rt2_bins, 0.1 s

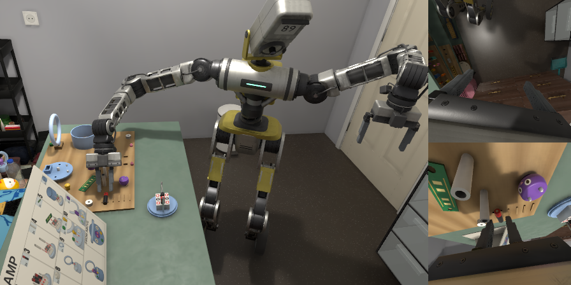R 508 -432 45, 55 24 -80, -41 91 0, 27. L 357 401 333, 0 0 -100, 0 100 0, 110. Base. Camera 1208 40 798, -82 -13 -56, -22 97 9

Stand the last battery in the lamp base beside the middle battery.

0 128 128 123 128 128 129 193 128 128 128 128 128 128 0 128 128 128
